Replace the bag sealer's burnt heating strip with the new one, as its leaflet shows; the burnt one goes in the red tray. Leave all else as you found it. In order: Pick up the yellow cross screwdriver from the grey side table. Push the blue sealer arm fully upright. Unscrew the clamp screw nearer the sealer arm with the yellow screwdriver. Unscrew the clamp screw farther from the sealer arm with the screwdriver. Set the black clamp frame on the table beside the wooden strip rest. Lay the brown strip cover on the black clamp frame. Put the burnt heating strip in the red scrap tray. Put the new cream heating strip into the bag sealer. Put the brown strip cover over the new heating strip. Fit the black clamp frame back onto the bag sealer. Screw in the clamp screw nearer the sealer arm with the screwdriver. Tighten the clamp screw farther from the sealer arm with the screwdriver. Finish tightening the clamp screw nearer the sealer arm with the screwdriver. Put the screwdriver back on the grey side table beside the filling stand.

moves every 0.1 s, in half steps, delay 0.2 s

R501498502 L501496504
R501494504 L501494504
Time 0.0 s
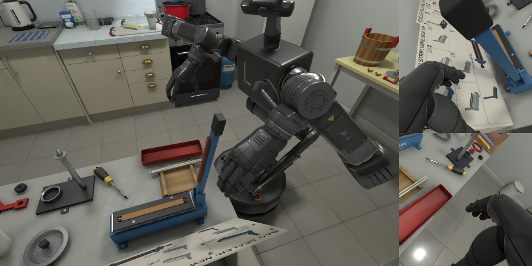C542 R484610424500600500412500453096t515488623i521606624m504606625r487607622l472604602e467569505 L524603322500600500588500547096t515512623i521394624m504394625r487393622l472396602e607603330

R503484503e502492499 L501484504e499492503
R503472503e504482501 L503472503e497482505
R503460503499500503500e509470503 L503458503499500503500e500470506
R504456505e512464505 L504452505e498462507
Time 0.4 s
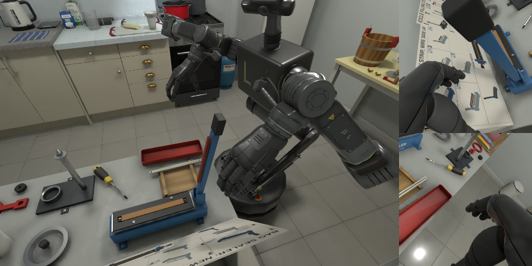C542 R484607424500600500412500453096t515488623i521606624m504606625r487607622l472604602e468567505 L525600322500600500588500547096t515512623i521394624m504394625r487393622l472396602e606601330

R501446504e514456506 L501444504e494456506
R501442502e514454506 L501442502e492454507
R501448502e512456505 L501446502e492458507
R501450502e512456505 L501450502e496456508
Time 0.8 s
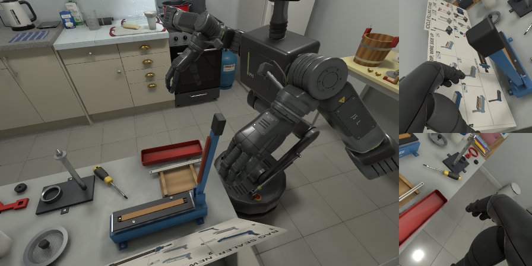C542 R484597424499600500412499453096t515488623i521606624m504606625r487607622l472604602e470559507 L525590323499600500588501547096t515512623i521394624m504394625r487393622l472396602e605593332

R501454504e512456505 L501452502e501454508
R501450504e512454505 L501450504e500454506
R499456503e510458505 L499454504e500456506
R499456503e509458503 L499456504e500458506
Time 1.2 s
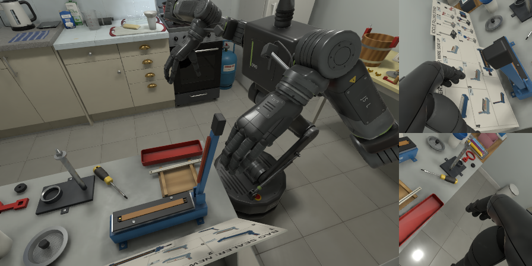C542 R484588424499600500412499453096t515488623i521606624m504606625r487607622l472604602e473549508 L525580323499600500588500547096t515512623i521394624m504394625r487393622l472396602e605584333

R501456502e509458503 L499456503e500456506
R501454502e509458503 L501454502e500458506
R501456502e507458502 L501454502e499458504
R501458502e507460502 L501456502e499458504
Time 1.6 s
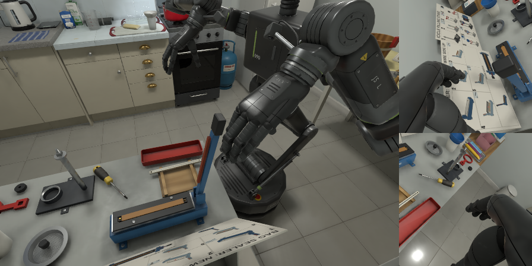C542 R484578424499600500412499453096t515488623i521606624m504606625r487607622l472604602e475541508 L525571323499600500588500547096t515512623i521394624m504394625r487393622l472396602e604575334

R501460504e505462503 L501460502e499462504
R499460504e505462503 L501460504e499462504
R499458503e505460503 L499456504e497460505
R499456503499500498500e504458501 L499454503e497458503
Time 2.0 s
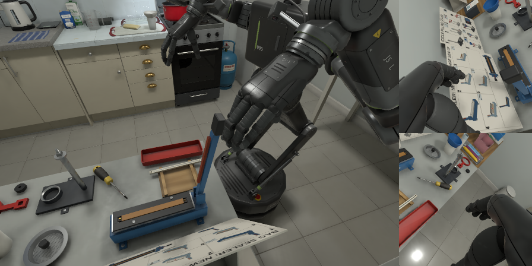C542 R484571424499600500412499453096t515488623i521606624m504606625r487607622l472604602e476533509 L525564322499600500588500547096t515512623i521394624m504394625r487393622l472396602e604568335

R501456502e504458501 L501456502499500498500e497458503
R501456504e502460499 L501458502e497460503
R501458504e502460499 L501456504e497460503
R501458502e501460497 L501456504e499460503
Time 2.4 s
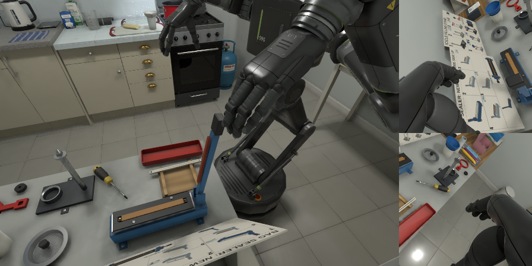C542 R484563424500600500412500453096t515488623i521606624m504606625r487607622l472604602e476525509 L525555322500600500588500547096t515512623i521394624m504394625r487393622l472396602e603559336

R501464502e499464498 L501462504e503464501
R501474504e499474498 L499474504e501476502
hold
R501496504 L501494504
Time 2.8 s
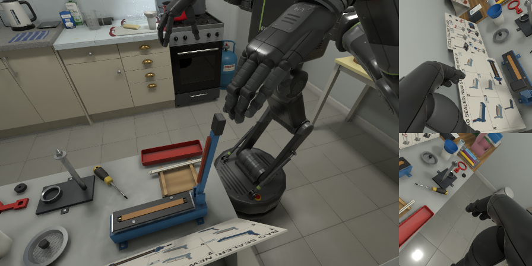C542 R484555424500600500412500453096t515488623i521606624m504606625r487607622l472604602e476518509 L524548322500600500588500547096t515512623i521394624m504394625r487393622l472396602e603552336

hold
hold
hold
hold
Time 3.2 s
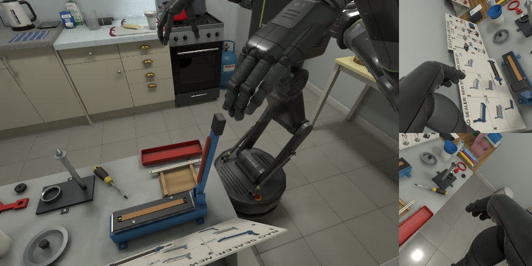C542 R484556424500600500412500453096t515488623i521606624m504606625r487607622l472604602e476517509 L524548322500600500588500547096t515512623i521394624m504394625r487393622l472396602e603552336

B500499501
B501494507
B503485516
B506475528
B509466538
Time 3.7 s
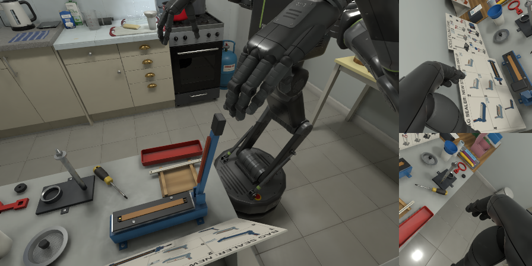C542 R484555423500600500413500451096t515488623i521606624m504606625r487607622l472604602e474517510 L527548322500600500587500549096t515512623i521394624m504394625r487393622l472396602e604552339

B511458548
L495496506500500500500 B513451555
L500498500 B515444563
B517439568
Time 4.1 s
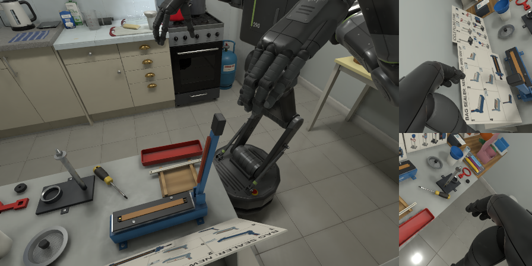C542 R478555424500600500420500440096t515488623i521606624m504606625r487607622l472604602e457518508 L533548330500600500580500560096t515512623i521394624m504394625r487393622l472396602e608552355

B519435574
B520432577
B520431579
B520432578
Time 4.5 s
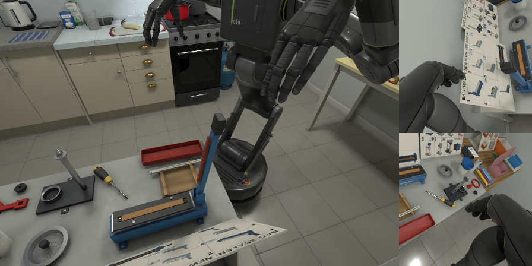C542 R471555422500600500432500427096t515488623i521606624m504606625r487607622l472604602e432517499 L542548339500600500568500573096t515512623i521394624m504394625r487393622l472396602e611552382

B520433577
B518435574
B517438570
B515445563
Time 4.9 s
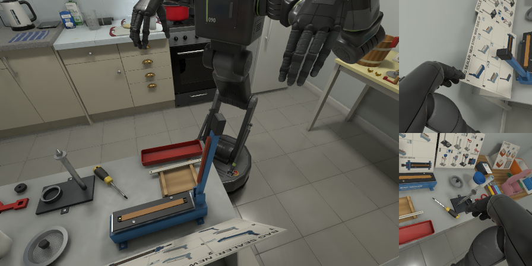C542 R462555418500600500450500413096t515488623i521606624m504606625r487607622l472604602e408517484 L550548353500600500550500587096t515512623i521394624m504394625r487393622l472396602e609552410

B514450557
B511458548
B509465539
B506474529
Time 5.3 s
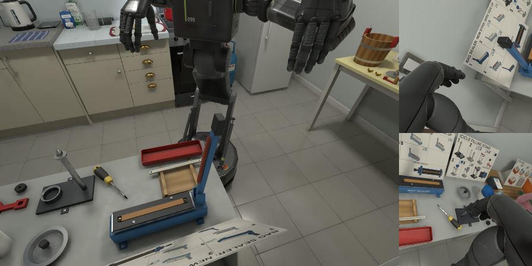C542 R455555413501600500468500405096t515488623i521606624m504606625r487607622l472604602e392517470 L554548367500600500532500595096t515512623i521394624m504394625r487393622l472396602e603552431

B504484518
B502493508
B502495507
B505491515
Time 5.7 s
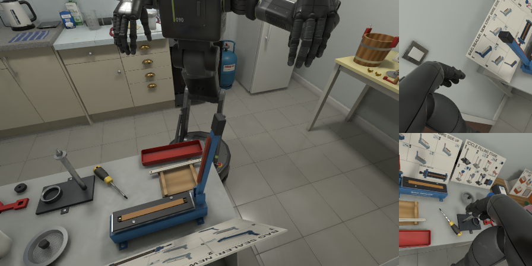C542 R453556411501600500474500403096t515488623i521606624m504606625r487607622l472604602e387517464 L555548371500600500526500597096t515512623i521394624m504394625r487393622l472396602e600552438

B511483527
B516475538
B520467548
B524461558
